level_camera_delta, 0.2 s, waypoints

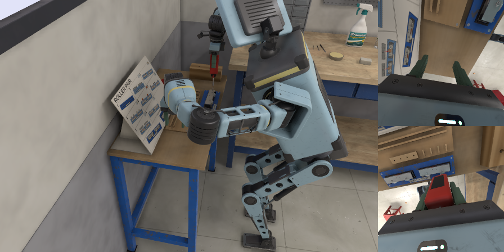R 136 737 1485, -2 100 0, 19 0 98, 43. L -54 840 1110, 0 100 0, 98 0 -21, 62. Base. Camera 951, 1 61 79, 100 -1 0

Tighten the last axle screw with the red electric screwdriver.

R501501506500503500488 L500500500 B500500500
